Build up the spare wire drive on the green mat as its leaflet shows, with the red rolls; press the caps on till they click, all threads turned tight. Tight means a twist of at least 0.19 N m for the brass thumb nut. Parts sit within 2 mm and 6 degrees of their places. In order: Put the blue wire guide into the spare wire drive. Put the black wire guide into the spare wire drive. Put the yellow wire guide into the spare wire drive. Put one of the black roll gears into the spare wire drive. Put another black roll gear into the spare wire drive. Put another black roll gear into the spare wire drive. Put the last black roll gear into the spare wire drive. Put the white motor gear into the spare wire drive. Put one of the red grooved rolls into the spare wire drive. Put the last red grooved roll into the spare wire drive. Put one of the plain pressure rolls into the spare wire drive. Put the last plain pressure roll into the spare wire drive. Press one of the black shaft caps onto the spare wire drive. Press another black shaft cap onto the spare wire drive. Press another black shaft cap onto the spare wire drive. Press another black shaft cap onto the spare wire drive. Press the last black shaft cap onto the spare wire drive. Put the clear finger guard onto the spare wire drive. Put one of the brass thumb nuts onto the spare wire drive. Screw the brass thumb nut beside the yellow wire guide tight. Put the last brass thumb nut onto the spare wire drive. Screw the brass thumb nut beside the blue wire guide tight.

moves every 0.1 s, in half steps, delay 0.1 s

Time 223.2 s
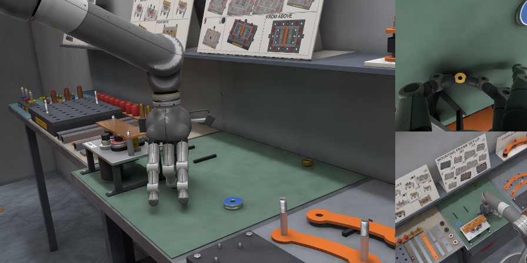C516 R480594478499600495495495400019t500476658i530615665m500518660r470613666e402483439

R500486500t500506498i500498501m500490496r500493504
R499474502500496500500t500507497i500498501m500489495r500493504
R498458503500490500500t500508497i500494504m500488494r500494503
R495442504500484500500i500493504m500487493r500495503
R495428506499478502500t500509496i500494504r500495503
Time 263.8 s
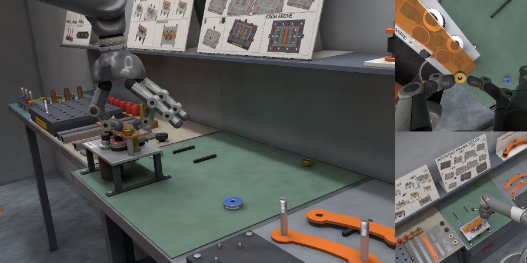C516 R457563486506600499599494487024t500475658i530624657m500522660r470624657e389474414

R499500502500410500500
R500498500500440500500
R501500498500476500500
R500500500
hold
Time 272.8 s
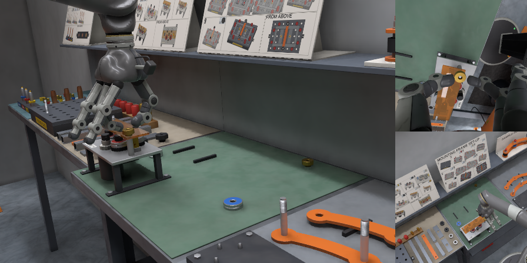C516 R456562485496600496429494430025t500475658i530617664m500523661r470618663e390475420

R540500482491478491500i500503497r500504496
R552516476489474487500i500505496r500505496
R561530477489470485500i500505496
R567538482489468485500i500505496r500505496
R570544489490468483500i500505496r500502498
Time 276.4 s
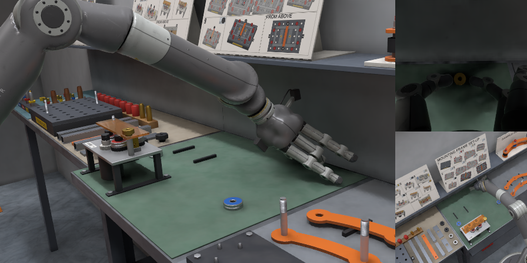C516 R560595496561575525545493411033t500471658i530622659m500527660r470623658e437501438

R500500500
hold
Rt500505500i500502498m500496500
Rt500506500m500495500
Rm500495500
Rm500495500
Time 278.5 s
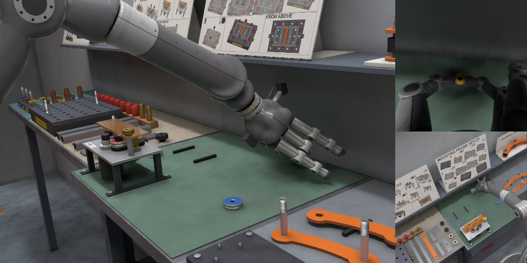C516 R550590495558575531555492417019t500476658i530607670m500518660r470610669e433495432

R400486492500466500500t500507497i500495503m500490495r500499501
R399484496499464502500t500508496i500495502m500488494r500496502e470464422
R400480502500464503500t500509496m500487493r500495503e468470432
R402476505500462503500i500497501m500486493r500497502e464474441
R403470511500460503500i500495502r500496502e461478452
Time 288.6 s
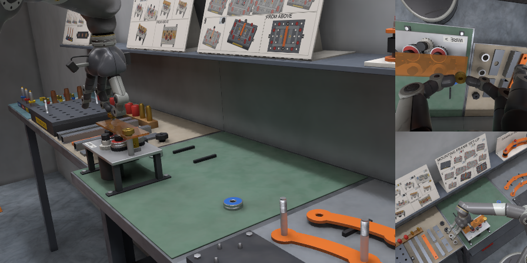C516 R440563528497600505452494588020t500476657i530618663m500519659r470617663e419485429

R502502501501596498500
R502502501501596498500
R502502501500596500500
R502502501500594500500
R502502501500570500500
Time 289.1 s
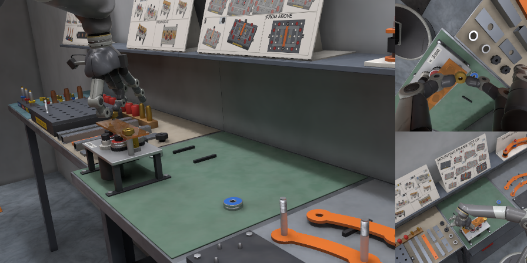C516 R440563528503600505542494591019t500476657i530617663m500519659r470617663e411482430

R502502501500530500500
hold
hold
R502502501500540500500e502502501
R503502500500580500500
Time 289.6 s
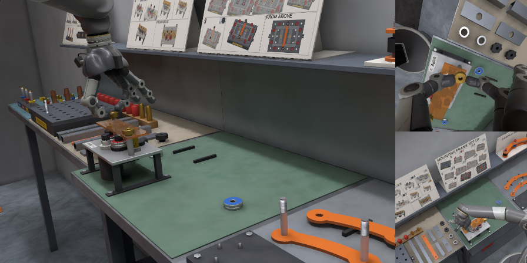C516 R440563528504600504564494576019t500476657i530617663m500519659r470617663e410482431

R503502500500596500500
R500502500500600500500
R501502498500600500500
R501502498500600500500
R501502498500602500500
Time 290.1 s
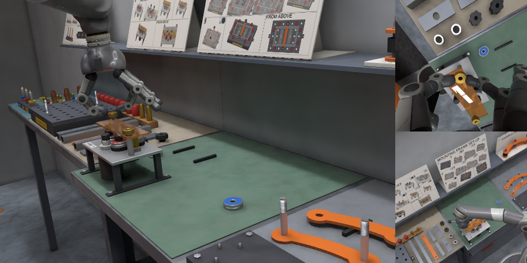C516 R440563528506600500600494494019t500476657i530617663m500519659r470617663e407482434

R501502498500604500500
R500502500499604502500e503508517
R500502500499606502500
R501502498500606500500
R500502500498604499500
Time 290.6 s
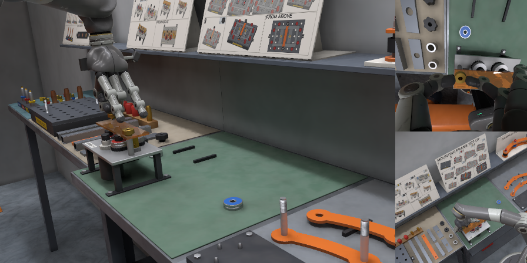C516 R440563527502600495548495412019t500476657i530617663m500519659r470617663e406484438

R500502500498604499500
R500502500500602500500t500504499i500501499m500497500
R501502498500578500500
R501502498500536500500
Ri500499501
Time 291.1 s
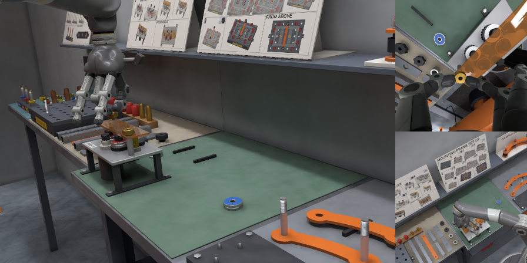C516 R440563527498600495465494406019t500476658i530618663m500519660r470617663e404484440

hold
hold
Rt500502499i500499500m500498499
R501504498500494500500t500499500i500501499m500499500
R501504498500490500500t500498500m500502500
R501502498499482502500t500498500
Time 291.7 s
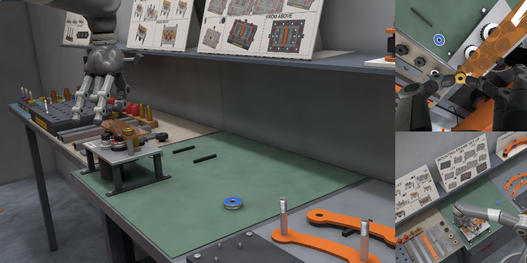C516 R440563527498600495467494406019t500476658i530617663m500519660r470617663e404484440

R500502500499450502500t500498500e512502497
R499502502500416500500
R500500500500400500500m500501500
R500498500500398500500
R500500500500400500500
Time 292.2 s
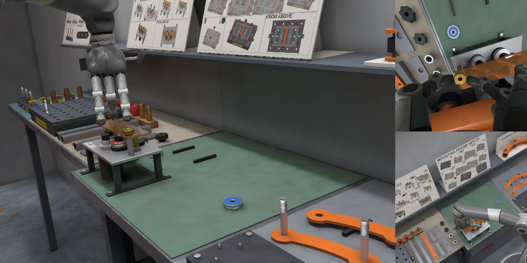C516 R440563527502600494531494405024t500474657i530618662m500521660r470617663e406484439

R500500500500400500500
R500500500500398500500
R502500501500398500500
R502498501500400500500t500501500i500501499m500501500r500501499e512496484
R499498502500400500500
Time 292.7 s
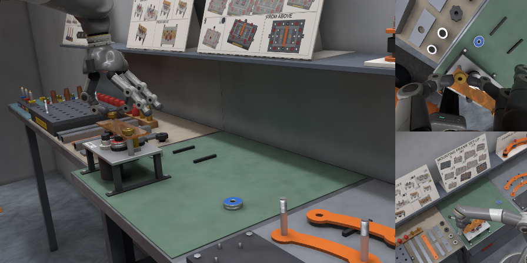C516 R440563528506600498596494473024t500474658i530618662m500521660r470617663e406483436

R500500500499400502500
R499500502499400502500
R500500500500402500500
R500500500502408501500
R500500500500442500500
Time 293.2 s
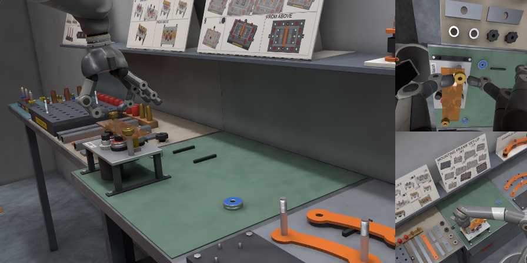C516 R440563528505600503577494563024t500474657i530619662m500522660r470618662e409482432

R502502501500480500500i500502499r500502498
Ri500503498r500504497
hold
R500500500500496500500t500501501
R500500500500464500500
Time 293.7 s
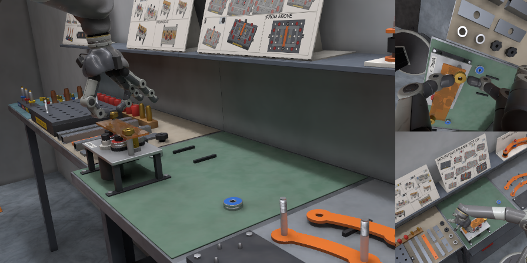C516 R440563528504600504565494576024t500475657i530622659m500522660r470622659e410482431

R500500500500426500500e519504491
R500500500500406500500
R500500500500404500500
R497500500500404500500
R499500502500404500500
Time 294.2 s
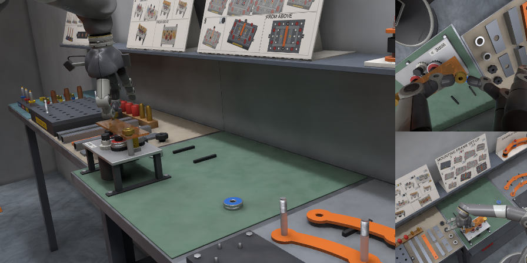C516 R440563528500600506496494600024t500475658i530622659m500522660r470622659e413483429

R500500500500404500500
R500500500500404500500t500500499e532514501
R498502499498404499500
R500502500498404499500
R499500502499404502500i500501499r500501500
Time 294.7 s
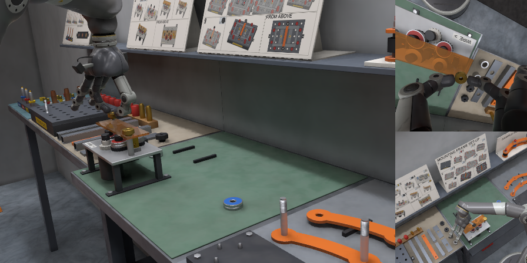C516 R440563528496600504417494556024t500475658i530622659m500522660r470622659e420486429

R500500500499404502500
R501500498500404500500
R498500499500404500500i500502498e524516508
R498500499500418500500i500503497r500501499
R500502500500454500500i500504496
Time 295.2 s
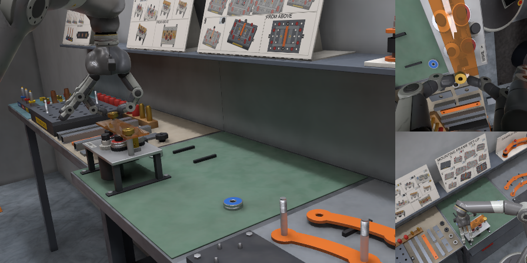C516 R440563527494600499405494469024t500475657i530621660m500522660r470623659e427490431

hold
hold
Ri500505496
Ri500504497m500495500r500501499
R500500500500502500500
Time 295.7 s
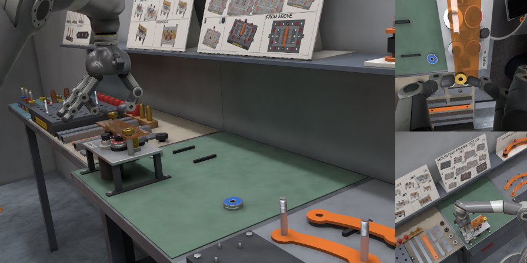C516 R440563527494600498410494457024t500475657i530623659m500522660r470624657e428491431

R500500500500506500500m500495500
R500500500498508499500t500501500m500498499
R500500500498520499500t500503499i500499500m500496497r500497503
R500500503500556500500t500504499i500499501m500495497r500495504
R500500500500586500500i500499501e468480494
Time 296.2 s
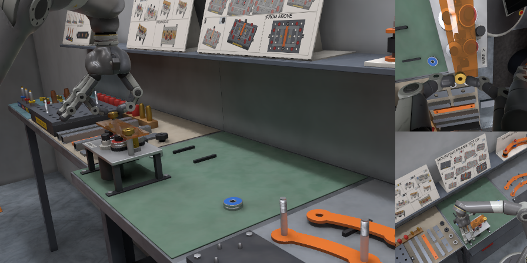C516 R440563528494600498405494471020t500475658i530621660m500519660r470624658e427490431

R500500500500596500500
R500502500501598498500r500497502
R502502501500598500500i500499500m500496499r500497502
R502502501500598500500
R502502501500598500500
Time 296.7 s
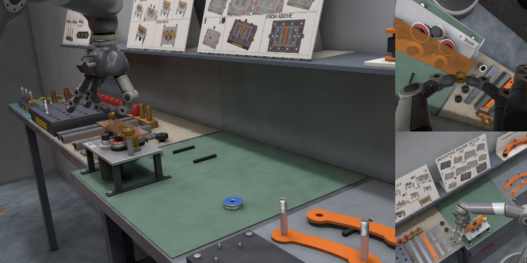C516 R440563528495600503420494559020t500476658i530620661m500519659r470618662e419486430

R502502501500598500500i500497502
R502502501500596500500
R502502501501596498500
R502502501501598498500
R503502500500598500500
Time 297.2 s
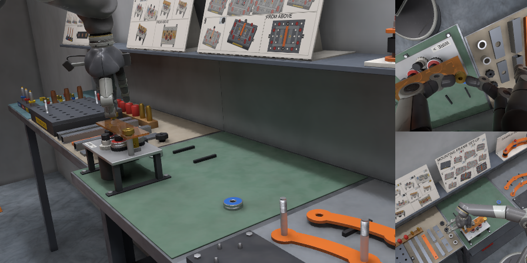C516 R440563528501600506500494600019t500476658i530617663m500519660r470617663e412482430

R503502500500598500500e489498505
R503502500500598500500
R503502500500574500500
R503502500500534500500
R500502500500508500500
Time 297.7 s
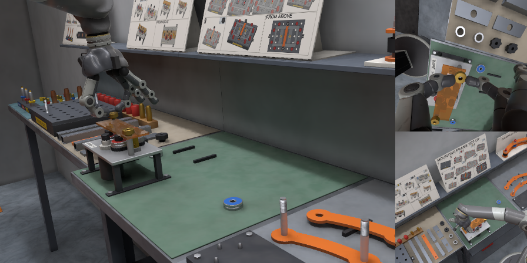C516 R440563528505600504572494569019t500476658i530617663m500519660r470617663e408482432

hold
hold
R503502500500540500500
R503504500500582500500
R500502500500598500500
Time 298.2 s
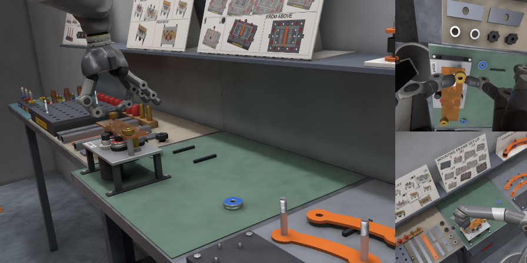C516 R440563528505600503586494551019t500476658i530617663m500519660r470617663e407482432

R500502500500600500500
R500502500500600500500
R500504500500602500500
R500504500500602500500
R500502500500602500500e502508514
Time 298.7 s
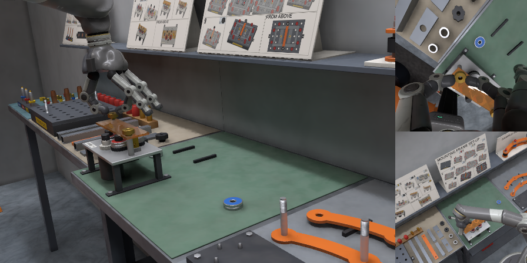C516 R440563527505600498591494458019t500476658i530617663m500519660r470617663e405482436

R502502501500602500500
R500502500500602500500
R500502500498602499500t500504498i500499501r500499501
R500502500499602502500t500505498m500494498r500498502
R500502500500602500500i500498502
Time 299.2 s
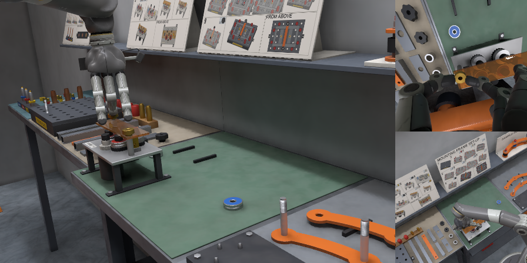C516 R440563527501600494515494401019t500476657i530616664m500519660r470617663e404484439

R500502500500600500500t500506498i500497502m500493497r500497502
R500502500500568500500i500497502m500492497r500497502
R500502500500526500500t500507497i500497502m500491496r500497502
hold
Rt500508496i500498502m500489495r500497502
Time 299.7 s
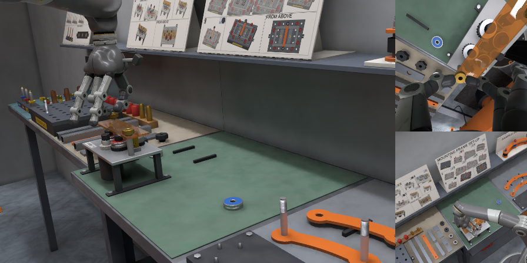C516 R440563527497600495456494410019t500477658i530613666m500519660r470613666e402484441

Rt500507497m500490496
Rt500503499i500499500m500496499r500499500
R500502500500494500500t500499500i500501499m500501500r500502499
R500504500500490500500t500498500m500502500
R500504500500486500500t500497500m500503500
R500502500499458502500
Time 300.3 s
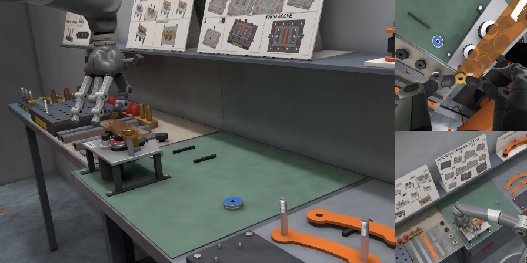C516 R440563527498600495460494408021t500476658i530612666m500520660r470613666e402484441

R500500500500420500500
R500500500500400500500e511496491
R500498500500396500500t500501500i500505496m500501500r500505496
R503500500500398500500i500508494r500508494
R500500500500398500500i500509493r500509493
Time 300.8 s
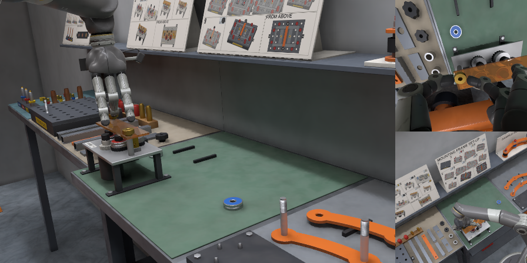C516 R440563527502600494539494408024t500474658i530615665m500522660r470615664e404484440

R497498500500398500500
R500500500500398500500
R500500500500398500500
R502498501500398500500i500501499
R502500501500400500500e513498485
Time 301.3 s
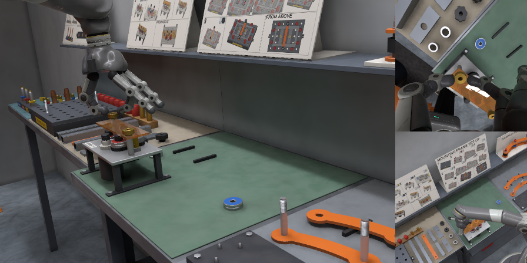C516 R440563528506600499598494482024t500475658i530622659m500522660r470623659e405482436

R500502500499402502500
R500500500499404502500
R499500502500404500500
R500500500500430500500
R501500498500470500500
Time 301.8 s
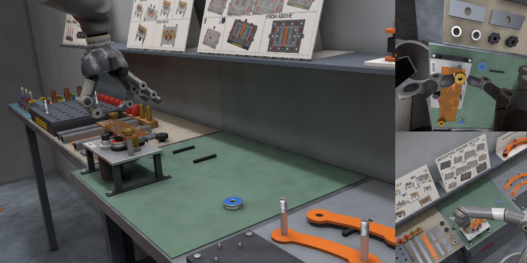C516 R440563528505600503574494567024t500475658i530623658m500522660r470623659e408482432

hold
hold
R500500500500460500500
R499500502500418500500
R499500502500404500500
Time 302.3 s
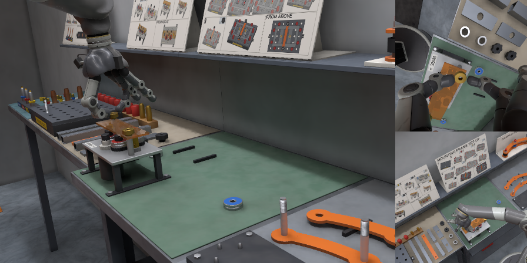C516 R440563528504600505552494585024t500475658i530623658m500522660r470623659e408482431

R500500500500402500500e523506492
R500500500499402502500
R500500500499402502500
R497500500500402500500i500501499r500501499
R498500499500404500500
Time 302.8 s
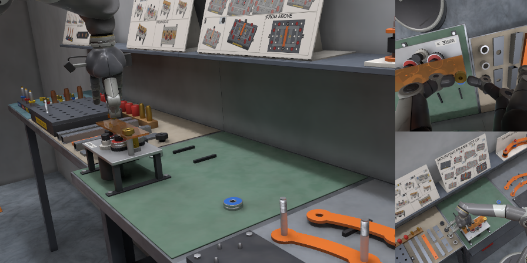C516 R440563528498600505462494592024t500475658i530623658m500522660r470623659e414483430

R500500500500404500500r500501499
R500502500500402500500r500501499
R498500499500402500500i500501500r500501499e531516505
R498500499500404500500
R502500501500404500500
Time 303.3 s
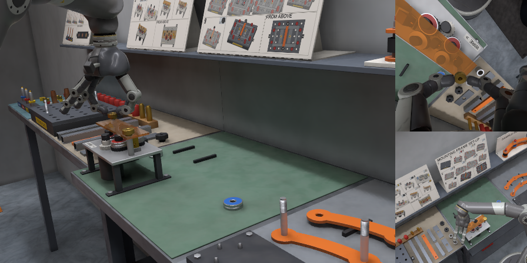C516 R439563528494600502403494523024t500475658i530625657m500522660r470624657e421486430

R500500500498404499500
R500500500498418499500e527516507
R500502500500456500500
hold
hold
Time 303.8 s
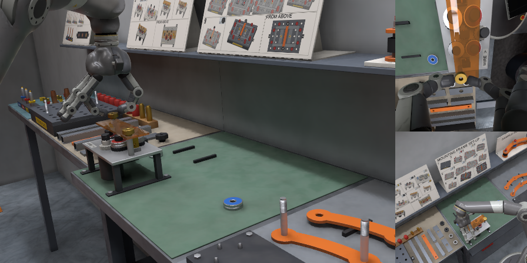C516 R440563528495600498409494458024t500475658i530625657m500522660r470624657e427490431

hold
R500498500500504500500t500505500m500495500
R500498500500506500500
R500500500500508500500t500501500m500495500
R498502499500516500500t500502499m500495498
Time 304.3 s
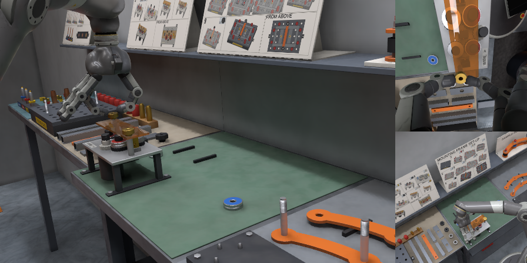C516 R440563528494600499408494462020t500477658i530625657m500520661r470624657e427490431

R498502499500546500500t500502498i500498502m500495497r500497503
R500502500500580500500t500504498i500496503m500495497r500495504
R499502502500596500500r500494505
R499502502500598500500i500497502
R500502500500598500500i500496503r500497502e482490494
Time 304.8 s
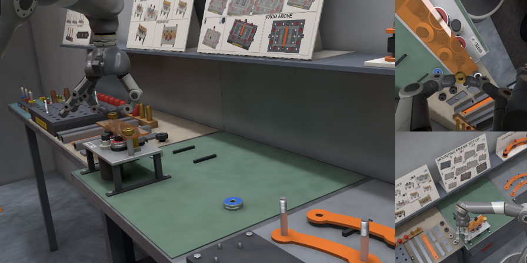C516 R440563528495600502403494523019t500477658i530620660m500519660r470619661e423487430

R502502501500598500500
R502502501500598500500
R502502501500596500500
R502502501502596501500
R502502501500598500500
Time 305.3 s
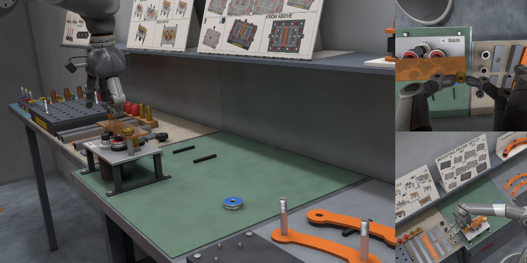C516 R440563528498600505462494592019t500477657i530617663m500519659r470617663e416484429

R502502501500598500500
R502502501500596500500
R502502501500596500500
R502502501500598500500
R503502500501582498500
